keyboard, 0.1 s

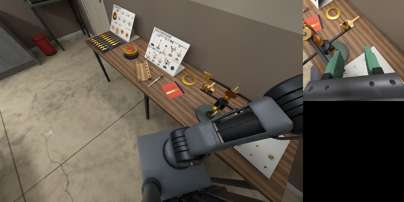R 593 423 294, -8 63 77, 98 -10 18, 46. Base. Camera 786, 0 84 54, 100 0 0

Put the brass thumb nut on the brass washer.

> d17 f16 s11 i1 e4
